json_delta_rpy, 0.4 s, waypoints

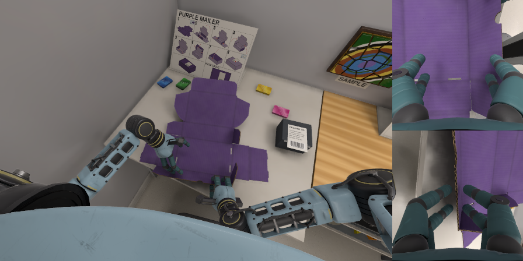R 290 -24 865, 62 23 -75, 76 2 64, 16, tips 19 -16 131, 19 16 131, -19 16 131, -19 -16 131. L 353 137 881, 1 -50 -87, -100 -3 0, 100, tips 19 58 131, 19 -58 131, -19 -58 131, -19 58 131. Base. Head 13 59. Camera 118 16 1513, 50 12 -86, 23 -97 0

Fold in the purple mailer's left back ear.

{"right": {"position": {"x": -22.4, "y": 3.8, "z": 30.0}, "rotation": {"roll": 1.0, "pitch": 2.1, "yaw": 0.2}, "grip": 0.28, "thumb": {"thumb_x": 0.0, "thumb_y": -12.0, "thumb_z": 0.0}, "index": {"index_x": 0.0, "index_y": 12.0, "index_z": 0.0}, "middle": {"middle_x": 0.0, "middle_y": 11.9, "middle_z": 1.0}, "ring": {"ring_x": 0.0, "ring_y": -12.5, "ring_z": 1.0}}, "left": {"position": {"x": 30.8, "y": 18.1, "z": 21.9}, "rotation": {"roll": 4.4, "pitch": 0.6, "yaw": 0.0}, "grip": 0.66, "thumb": {"thumb_x": 0.0, "thumb_y": -14.4, "thumb_z": 0.1}, "index": {"index_x": 0.0, "index_y": 14.9, "index_z": 0.1}, "middle": {"middle_x": 0.0, "middle_y": 13.4, "middle_z": 0.1}, "ring": {"ring_x": 0.0, "ring_y": -13.8, "ring_z": 0.1}}}
